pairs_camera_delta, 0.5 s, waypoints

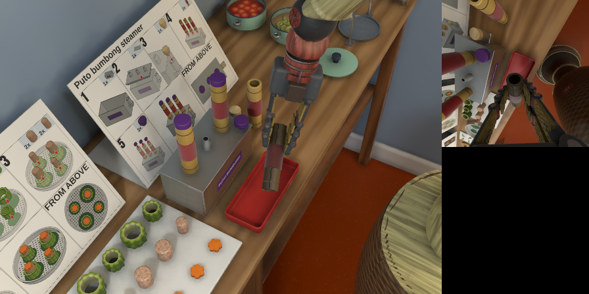R 118 -16 1064, -15 75 64, 98 18 3, 32. Camera 964, -6 -64 -77

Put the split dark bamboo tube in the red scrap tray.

position x=-3 y=+42 z=+54 rotation rx=-21.2 ry=+11.3 rz=+11.6 grip=-8
